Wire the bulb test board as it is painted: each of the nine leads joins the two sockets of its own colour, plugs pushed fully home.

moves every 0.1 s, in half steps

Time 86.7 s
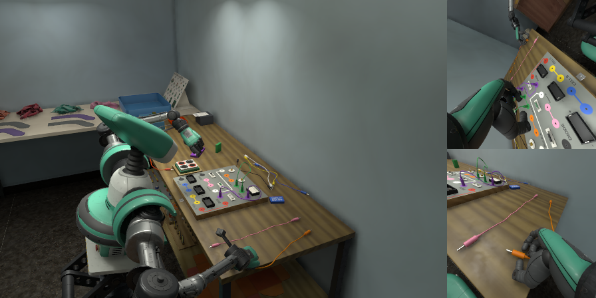C524 R516717477470588536576500565010t518529606i518565608m506544575r490540566l479539560e463648380 L471665603537590521452500588013t517473606i518433608m506456575r490460566l479461560e363640615

Ri500495500
R500506500i500495500
Rt499502500i500495500
Rt499503500i500495500
Rt499504500i500495500
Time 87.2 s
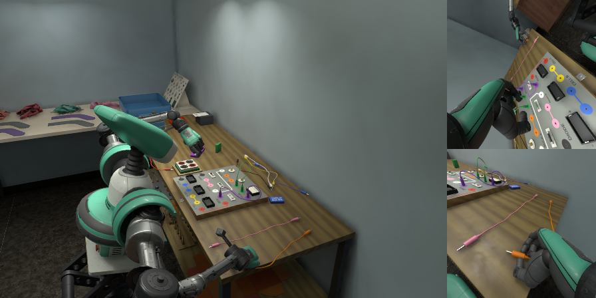C524 R516717477470588536576500565003t518532606i518557608m506544575r490540566l479539560e463648380 L471665603537590521452500588013t517473606i518433608m506456575r490460566l479461560e363640615

Rt499501500i500500501
Rt500506497i501494497m500500498r500500499l500500499
Rt501513493i503488492m500500497r500500497l500500497
Rt502517490i504484489m500500497
Rm500500497r500500497l501500497
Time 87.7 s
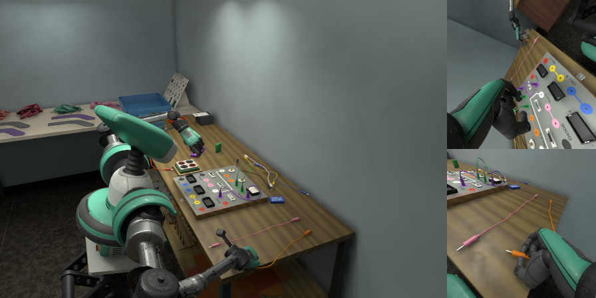C524 R516717477470588536576500565000t518535605i519556607m507544572r490540564l479540557e463648380 L471665603537590521452500588013t517473606i518433608m506456575r490460566l479461560e363640615

Rt502517491i504483490m500500497r500500497
Rm500500497r500500497l501501498
Rm500500497r500500497l500500498
hold
R498502499m500500497r500501497l500500498 Lt499503500i499497500
